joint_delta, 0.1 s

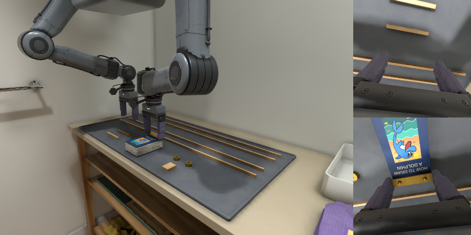R joints -8 15 -74 102 38 -84 37, 140 10 64, 0 0 -100, 2 100 0, 79. L joints -44 3 0 122 -12 -77 13, 170 239 86, 0 0 -100, 1 100 0, 94. Torso joints 622. Base. Camera -378 -634 372, 68 68 -28, 71 -71 1

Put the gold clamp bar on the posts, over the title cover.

R500500500500500499500492 L499500500501500500500500
